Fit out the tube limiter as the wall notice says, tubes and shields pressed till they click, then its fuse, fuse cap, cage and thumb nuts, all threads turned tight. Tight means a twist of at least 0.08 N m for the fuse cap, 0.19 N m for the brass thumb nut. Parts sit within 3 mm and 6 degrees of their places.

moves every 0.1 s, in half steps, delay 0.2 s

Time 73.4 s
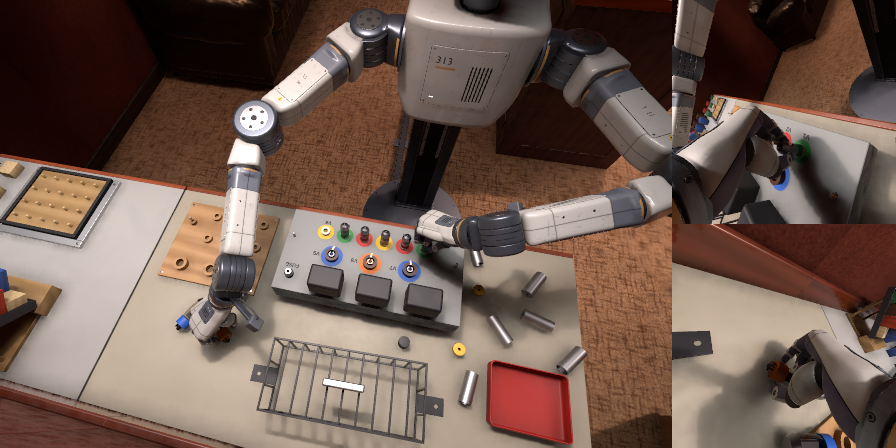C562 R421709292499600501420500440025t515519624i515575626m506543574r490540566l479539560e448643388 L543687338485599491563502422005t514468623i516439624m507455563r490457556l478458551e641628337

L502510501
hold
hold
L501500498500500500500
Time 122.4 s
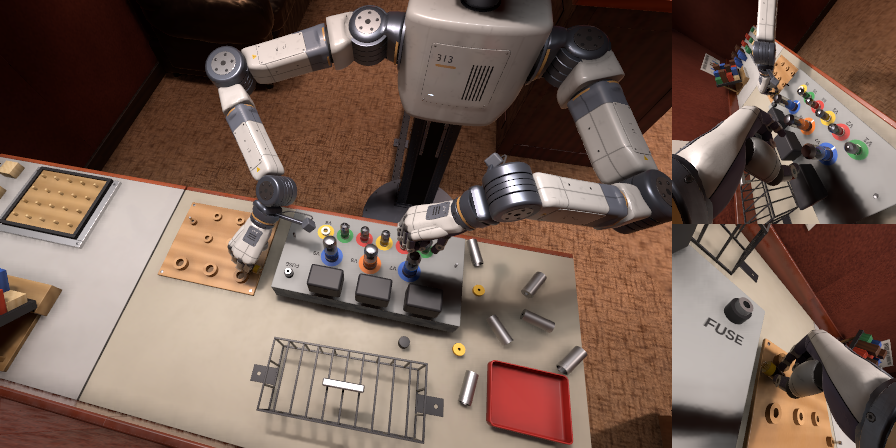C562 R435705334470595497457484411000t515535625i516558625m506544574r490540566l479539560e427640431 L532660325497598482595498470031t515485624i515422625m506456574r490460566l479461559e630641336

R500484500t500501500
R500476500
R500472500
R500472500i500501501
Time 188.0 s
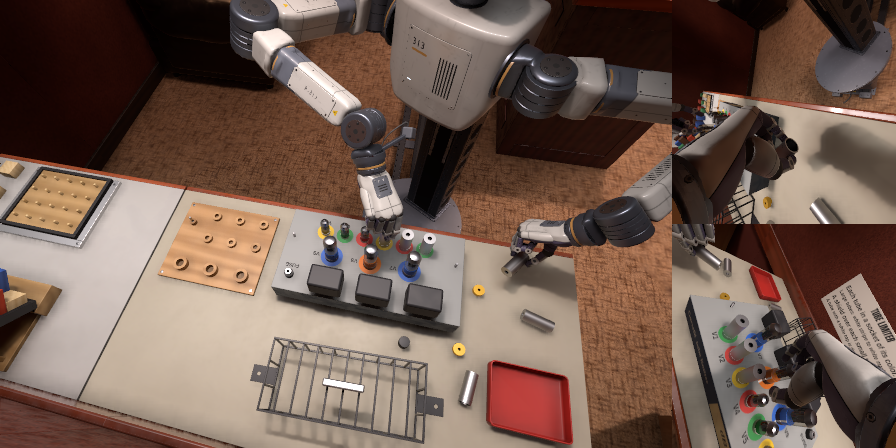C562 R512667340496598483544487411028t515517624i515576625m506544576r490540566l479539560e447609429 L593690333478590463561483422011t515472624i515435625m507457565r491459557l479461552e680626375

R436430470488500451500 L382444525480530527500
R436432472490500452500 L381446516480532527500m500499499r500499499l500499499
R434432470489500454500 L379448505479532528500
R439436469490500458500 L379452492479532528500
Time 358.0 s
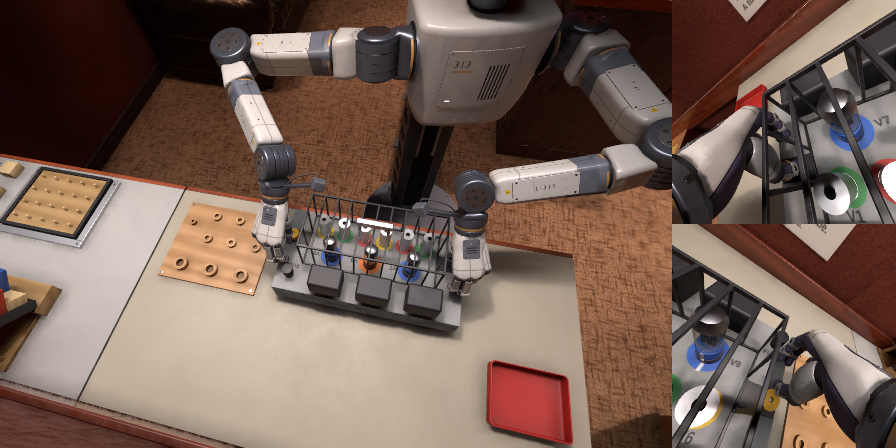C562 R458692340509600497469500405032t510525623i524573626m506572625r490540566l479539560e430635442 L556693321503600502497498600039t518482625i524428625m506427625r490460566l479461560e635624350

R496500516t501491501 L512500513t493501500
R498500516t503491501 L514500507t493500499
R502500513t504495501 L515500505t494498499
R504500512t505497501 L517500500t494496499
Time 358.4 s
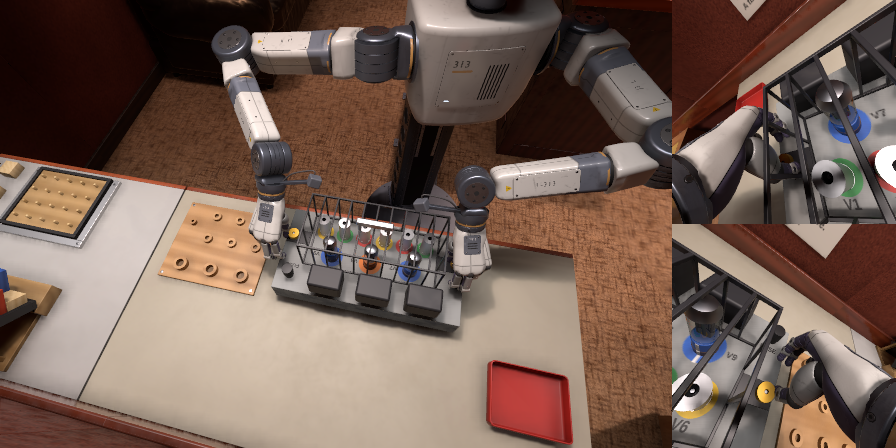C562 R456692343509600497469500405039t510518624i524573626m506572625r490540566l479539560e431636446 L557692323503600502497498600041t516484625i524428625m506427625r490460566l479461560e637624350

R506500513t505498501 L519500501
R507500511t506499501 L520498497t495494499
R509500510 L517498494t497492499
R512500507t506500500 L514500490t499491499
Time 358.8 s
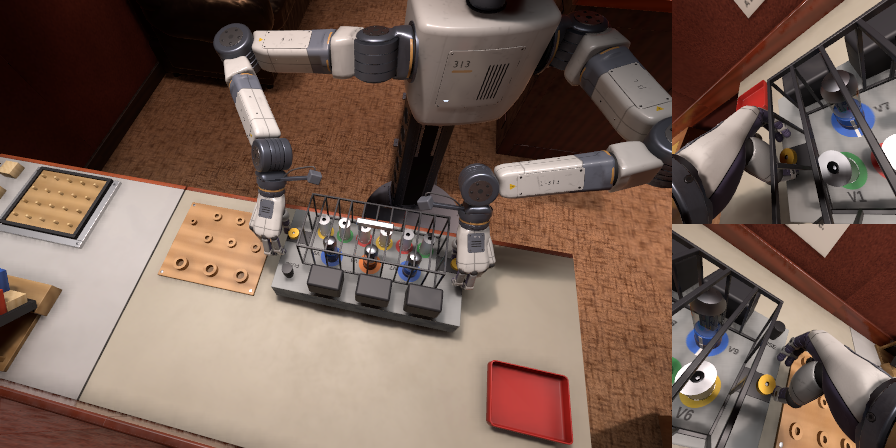C562 R457692345509600497469500405040t512518625i524573626m506572625r490540566l479539560e431636448 L560692324503600502497498600042t512485625i524428625m506427625r490460566l479461560e639624350

R513500505t506502500e502506501 L514500486t500490499
R511500504t506503500e502506501 L511500487t503490499
R510498502t506504500e501508504 Lt504490499
Re500502500 L505500493t505489499
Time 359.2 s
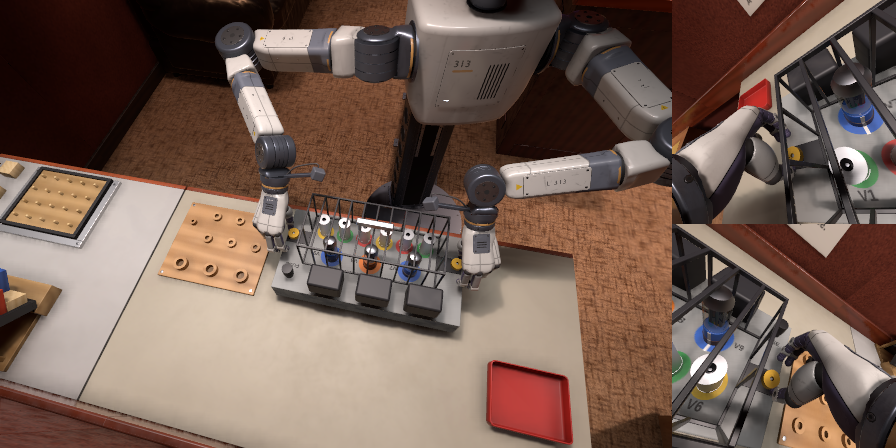C562 R458692347509600497469500405040t513517625i524573626m506572625r490540566l479539560e432637449 L562693323503600503497498600040t510483624i524428625m506427625r490460566l479461560e641624350

Rt506505499 Lt505489499
Rt503506499 L501500492t505488499
Rt503507499 Lt505488498
R500500500500490500500t502507499 L500490494t505487498
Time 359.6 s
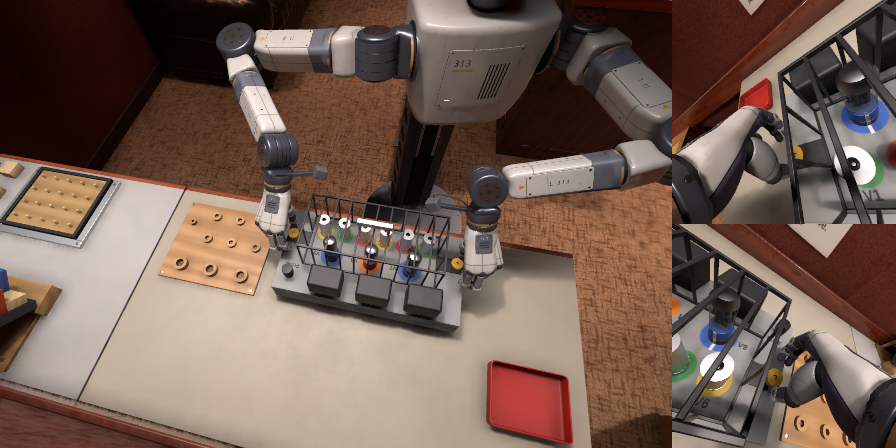C562 R459692347509600497469500405040t517517625i524573626m506572625r490540566l479539560e432637449 L563693323503600503497498600039t512482625i524428625m506427625r490460566l479461560e642623351

R504500508500470500500t502508499 L503474497t506487498e508478503
R504500512501448498500t501508499 L498468506497490501500t506487498e496478501
R507500509501432498500e503496514 L482474519496474505500e467486497
R507500505499424497500t499502500e499496496 L473500528496468505500t504494499
R508502501499424497500t497497500e495498485 L478524520496476505500t499505501
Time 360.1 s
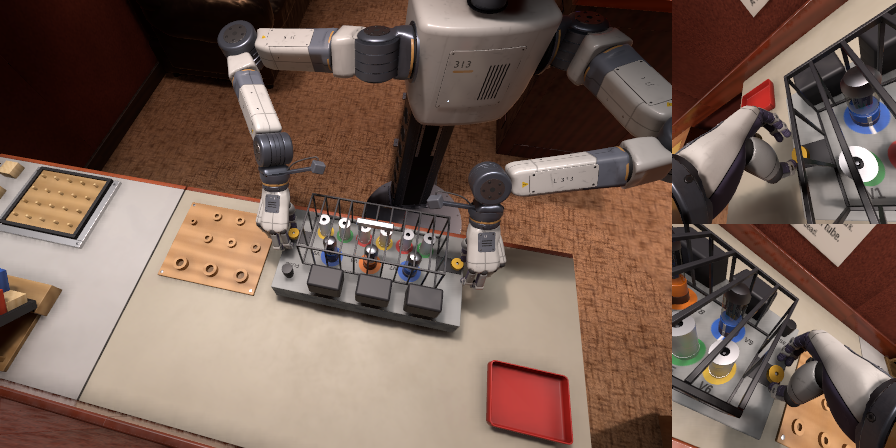C562 R460692349510600500492501400033t518524624i524573626m506572625r490540566l479539560e433637452 L563689324503600502494498600030t516472623i524428625m506427625r490460566l479461560e640621350

R509498499498438499500 L493530508t497509502
R509498499498464499500 L502520501499496502500
Rt499498500 L503506499500498500500t498505500
Lt499502500
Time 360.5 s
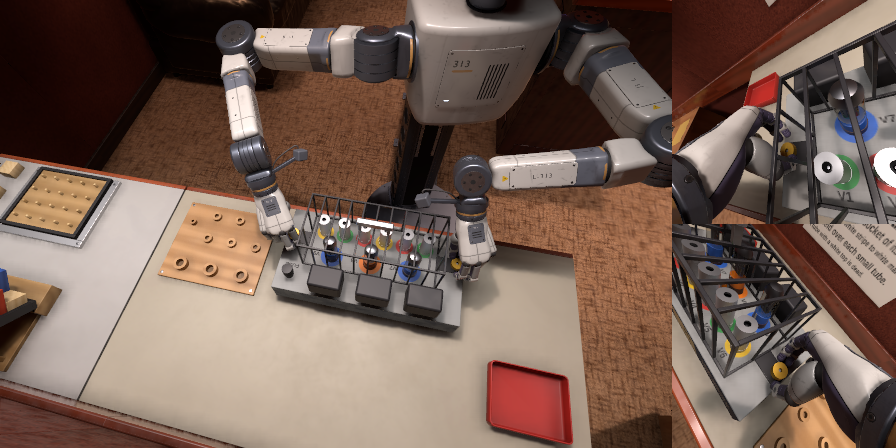C562 R462692349510599503535500406035t516523624i524573626m506572625r490540566l479539560e432636449 L559692327500600500480500598033t516476624i524428625m506427625r490460566l479461560e636623350

hold
L500500500
hold
hold
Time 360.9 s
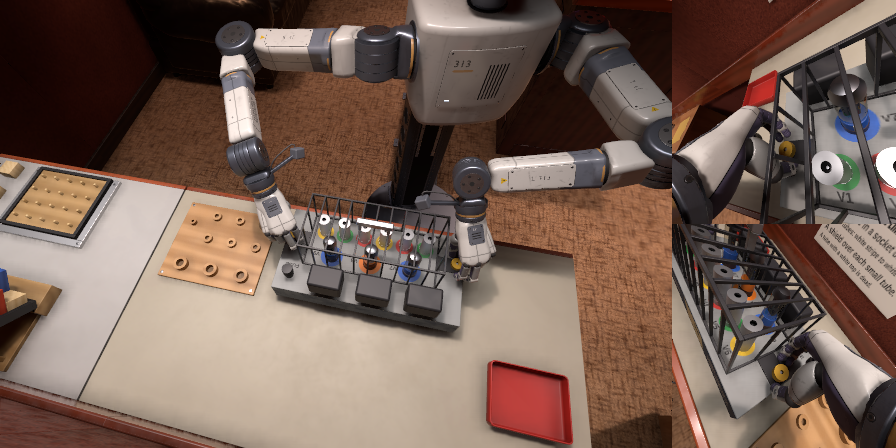C562 R462692350510599503537499407036t515521624i524573626m506572625r490540566l479539560e432636450 L559692327500600500479500598036t515479624i524428625m506427625r490460566l479461560e635624350

L503500499
hold
hold
hold
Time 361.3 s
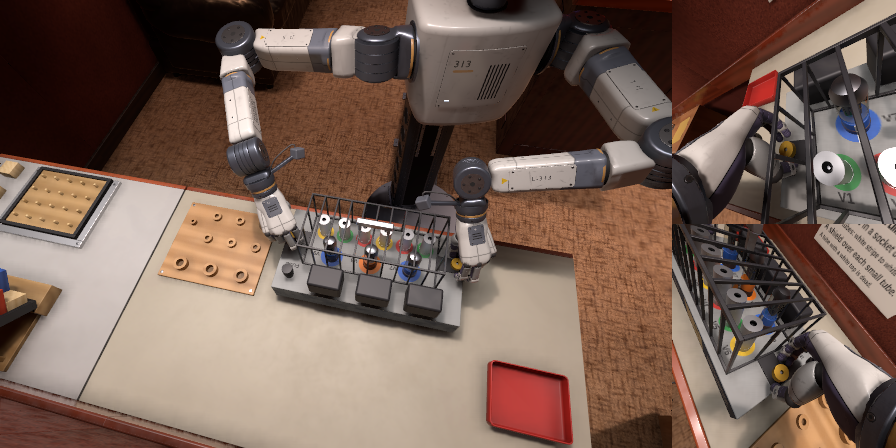C562 R462692350510599503537499407036t515521624i524573626m506572625r490540566l479539560e432636450 L560692327500600500479500598036t515479624i524428625m506427625r490460566l479461560e636624350

Rt500504500i500493499m500496500 Lt500495500i500505500m500504500
hold
Ri500494500m500496501 Lt500495500i500505500m500504500
Rt500503500i500496500m500496500 Lt500496500i500505500m500504500
Ri500496500m500495500 Lt500501500i500505500m500504500
Rt500503501i500495500m500494500 Lt500501500i500505500m500504500
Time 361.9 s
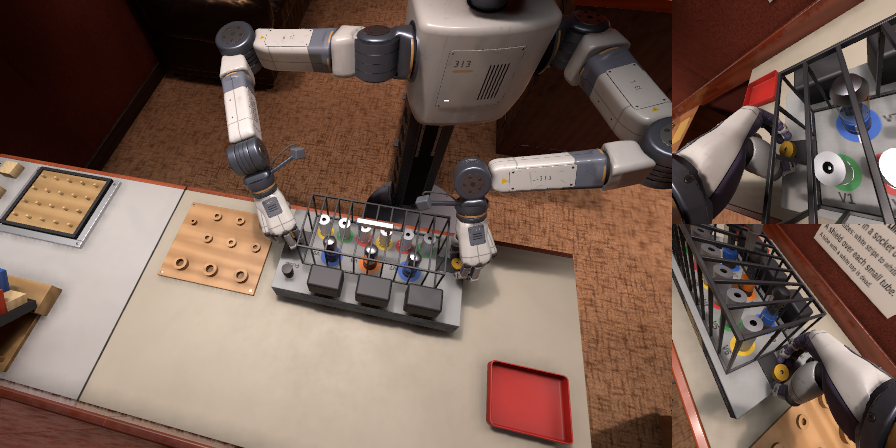C562 R462692350510599503537499407027t515525624i524565625m506568626r490540566l479539560e432636450 L560692327500600500479500598027t515475625i524433625m506432625r490460566l479461560e636624350

Rt500503500i499500500m500495500 Li500506500m500504500
Rt500499500i499499500m500499500 Li500506500m500504500
Rt501512497i499493498m500495497r500500499l500500499 Li500500499m500505501
Rt502524492i498487496m500489495r500500497l500500497 Lm500505500
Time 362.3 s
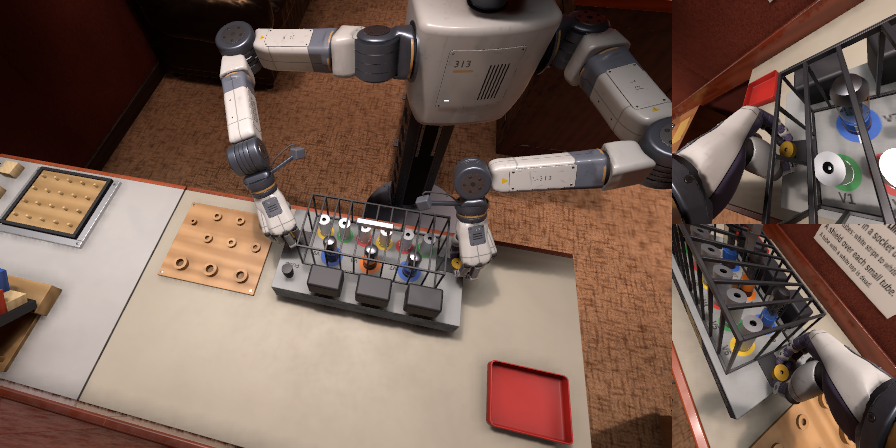C562 R462692349510599503537499407022t515527625i524563626m506563626r490540566l479539560e432636449 L560692327500600500479500598022t515476625i524439626m506437625r490460566l479461560e636624350

Lt501492499i499506499m500502499
Rt502523492i498487495m500489495r500500497l501500497 Lt502482495i498512497m500506496r500500497l500500498
Rr500500497 Lt502474491i497515495m499510494l501500497
Ri498487496r500500497l501501498 Lt502475492m499511495r500500497
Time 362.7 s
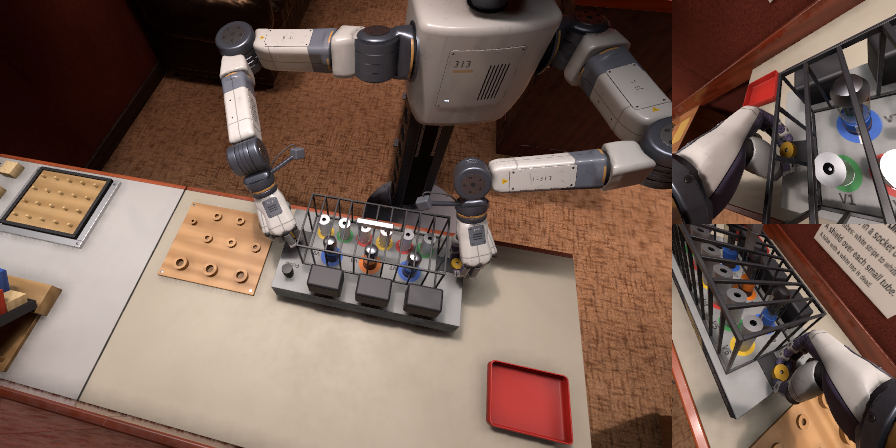C562 R462692349510599503537499407018t515529624i523562625m506562625r490540563l479540557e432636450 L560692327500600500479500598020t515474625i524440626m506439626r490460566l479461560e636624350

R500498500500508500500r500500497l500500498 L500500500500508500500i497515495r500500497l501499497
R500498500500522500500 L502500501500524500500m500511495r500500497
R499498502502536501500t504523493r500501497l500500498 L502498501500536500500r500500497l500500498
R499500502502542501500 L502498501500542500500r500500497l500500498
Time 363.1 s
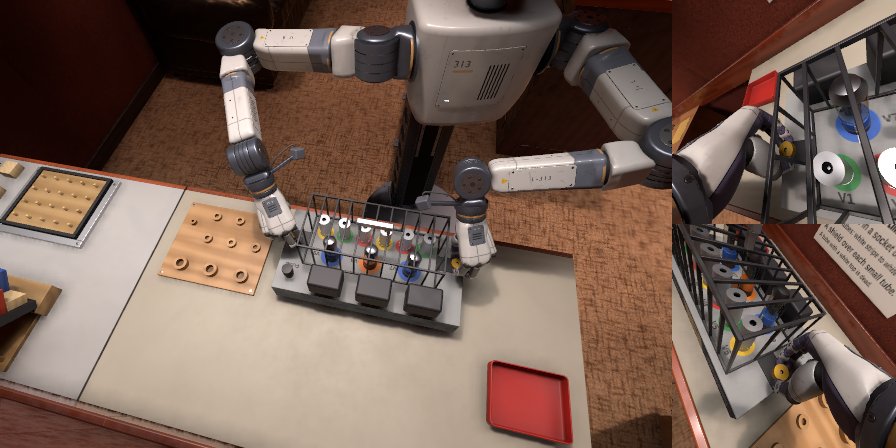C562 R462692349510599503535499406018t514529624i524562626m507562625r490540560l479540554e432636450 L560692327500600500482500598017t514473624i524441626m505440625r490460562l479461556e637623350

R497500501500544500500t505526491i498486495m498486494l500501498 L502500501500542500500t501473490i496516493m500512494l500500498
R497500501500544500500t506529488i498485494m498484493r499501499e503506510 L499500502500544500500t500470489i496518493m500513494r500499497l500499498e538490507
R496500501500544500500t507532486i497484493m499483492l500501499 L499500502500542500500t499467487i496520492m500514493
R496500501499544502500t507531487i497485494r500501499l500501499 L499498502500544500500l500499499
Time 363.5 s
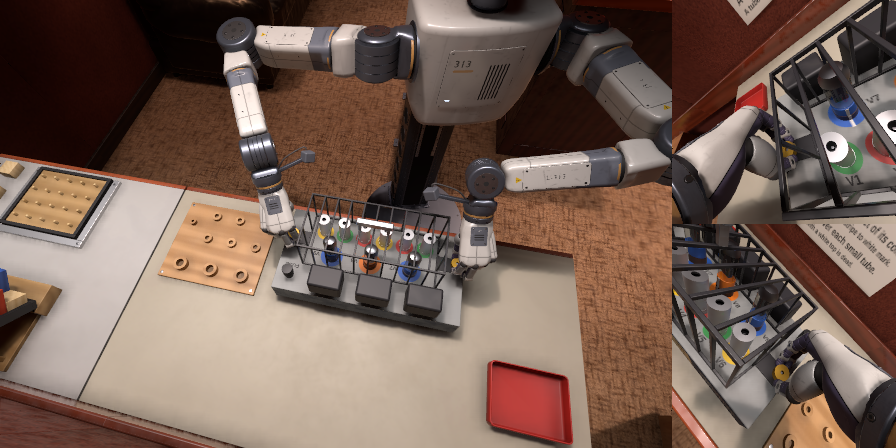C562 R463692350511599501509500400018t513529624i524560625m506563625r490541557l479541552e433635453 L560692327500600500509500600016t518472624i524441626m506441625r490460559l479460553e644623351

R495500502499544502500m499482492r500501499 L499500502500544500500m499514493r499499499l500499499
R495500502500542500500t508531487r500501499 L497500501500544500500
R495500502502544501500 L497498501500542500500e533490510
R495500502502544501500 L499498502500542500500t497468487r500498499l500499499
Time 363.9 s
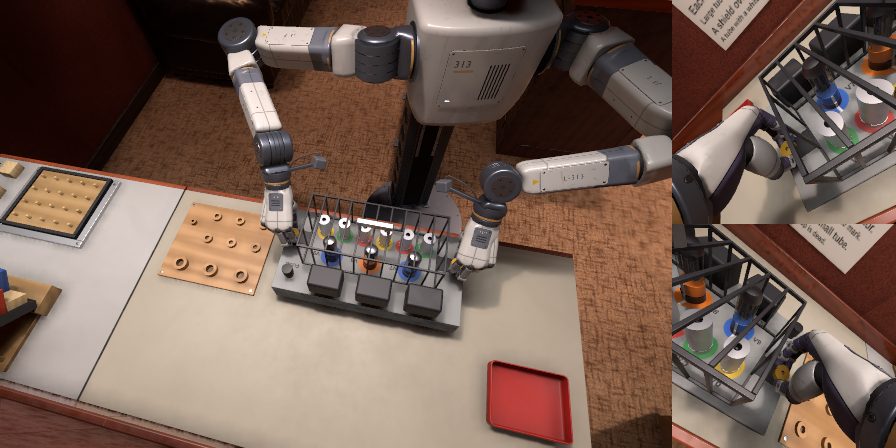C562 R463692350510599497481499402017t512530624i525559625m508563626r490542556l478542551e433636452 L560692327500600500536500593015t519472624i527442626m507441625r490458557l478459552e651622353

R495500502500536500500t509531487m497480490r500501500 L499498502500534500500
R493500502500520500500 L499498502500520500500
hold
Rt511531487i497487495m500481491 Lt494468486
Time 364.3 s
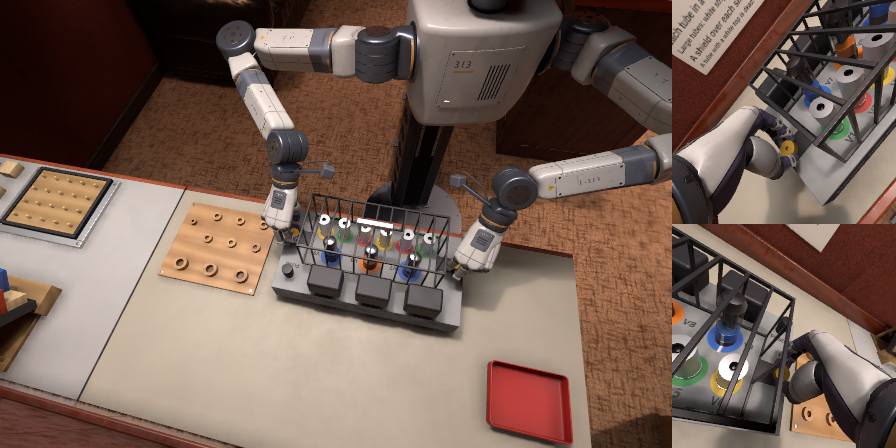C562 R463692349510599495458499409016t512530624i525558625m506564626r490543556l478542551e432636450 L560692327500600500558500582015t520471624i527441626m506441625r490457556l478458551e654620354

Rm501484492
R500500500500500500500
Lt493469487
hold
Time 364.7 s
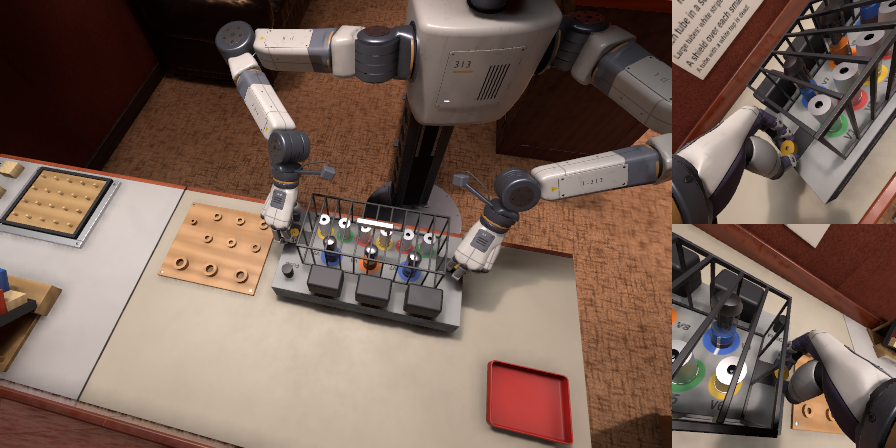C562 R462692350510599495457499410016t515530624i526559625m506562625r490543556l478542551e432636450 L560692327500600500558500581015t520471624i527441626m506441625r490457556l478458551e655620354

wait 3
Ri495485494m499483492 Lt492469487i493520491
hold
R500500500t509530487i496486494m500484492 Lt494470488m499512494
Rt504515496i498493498m501492497 Lt495485495i495508497m500506497
Rt500499500i501500500m501500500 Lt501500500i499499500m501500500
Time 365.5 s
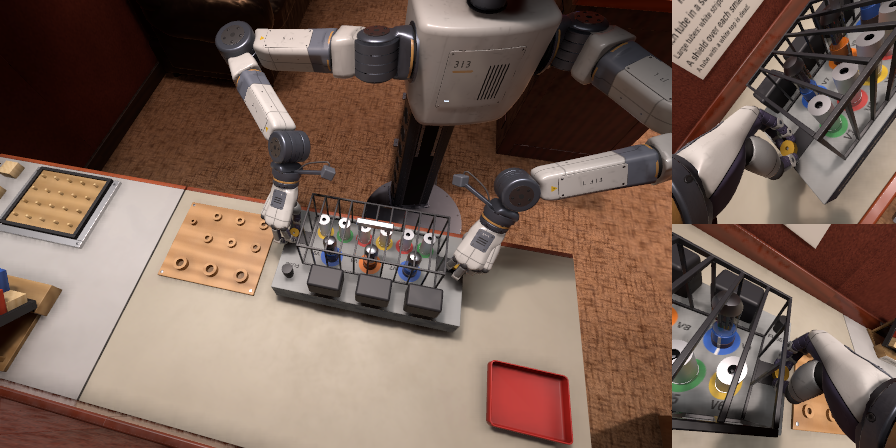C562 R462692349510599495457499410016t515530624i525559625m505562625r490543556l478542551e432636449 L560692327500600500558500581014t519471624i529443626m506441625r490457556l478458551e655620354

Rt500498500i500502500m500502500 Lt501502500i500497500m501498500
Rt500496500i500504500m500504500 Lt500504500i501496500m500497500
Rt501492500i501512500m500510500r500499502l500499502 Lt498510500i500486499m500489500r500502502l500501502
Rt501492500i499512500m500509500r500497504l500499503 Lt496509500i498487499m500488499r500501504l500501503
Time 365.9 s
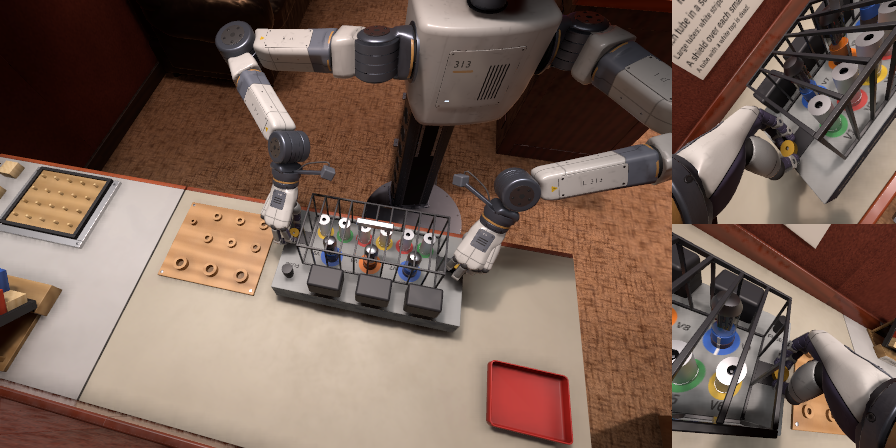C562 R462692349510599495457499410022t514526624i525562625m506565625r490543556l478542551e432636449 L560692327500600500559500581021t520474624i528439626m506438625r490457556l478458551e655620354

Rt500497500i499507500m500505500r500498506l501497504 Lt496503500i496492500m500491500r500502507l501502506
Ri498502500l501499505 Lt497498500m500498500l501501503
Rm500499500 Li498501500r500500503l501502503
Rr500500502l500500503 Lr500500502l501501503
